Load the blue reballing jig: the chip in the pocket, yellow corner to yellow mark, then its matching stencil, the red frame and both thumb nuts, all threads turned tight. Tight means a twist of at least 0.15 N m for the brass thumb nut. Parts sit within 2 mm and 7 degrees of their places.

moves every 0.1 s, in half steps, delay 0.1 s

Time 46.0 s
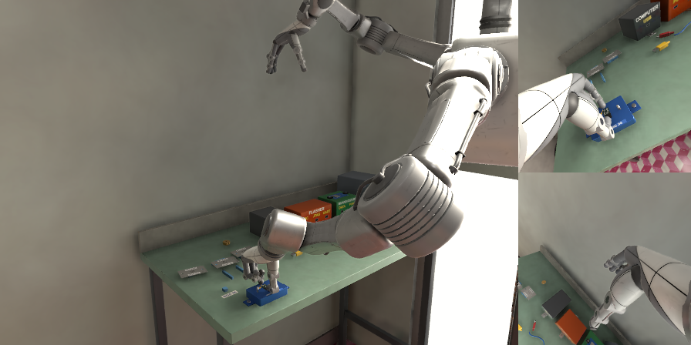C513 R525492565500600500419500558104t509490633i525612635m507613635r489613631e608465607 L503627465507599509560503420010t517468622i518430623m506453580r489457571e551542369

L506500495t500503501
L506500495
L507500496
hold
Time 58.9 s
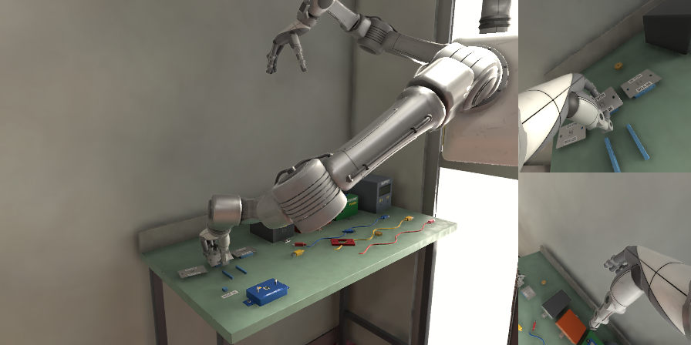C513 R525492565500600500419500558104t509490633i525612635m507613635r489613631e608465607 L471630506510599507555501417001t519456622i518426623m507452569r489455562e524550410

Lt499506500i499495500
Lt498512500i498489501m500502504r500501504
Lt497517500i498484505m500500507r500501506
Lt497517500i499485508m500500507r500501506
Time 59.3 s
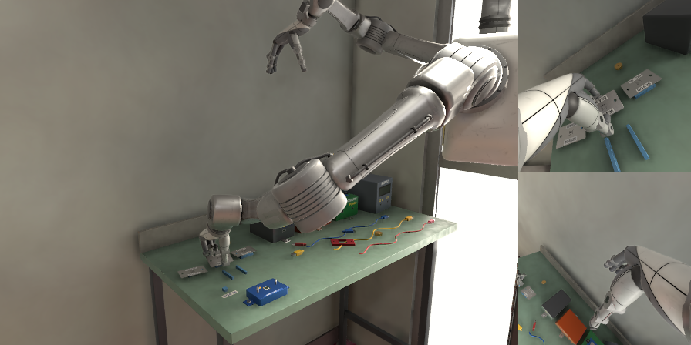C513 R525492565500600500419500558104t509490633i525612635m507613635r489613631e608465607 L471630506510599507555501417013t517465622i517418624m507453571r489455564e524550410

Lt498512500i500495505m500500506r500501505
Li500503501m500500504
Li500506498r500500502
L501498502i500504497m500500502r500500501
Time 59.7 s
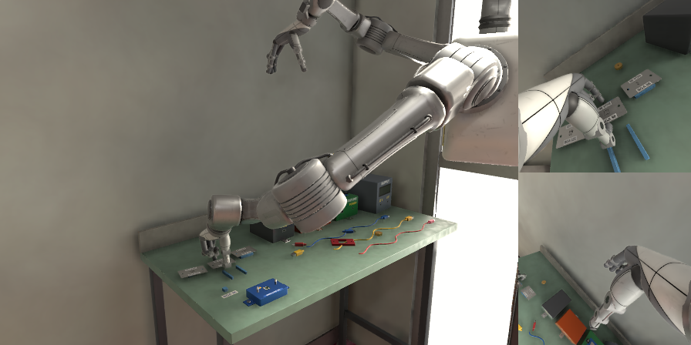C513 R524492565500600500419500558104t509490633i525612635m507613635r489613631e608465607 L471630506510599507555501417031t515479622i516410630m507453579r489457570e524550410

Li500503497
L503496503
L503496503i500502498
L501496504i500503498
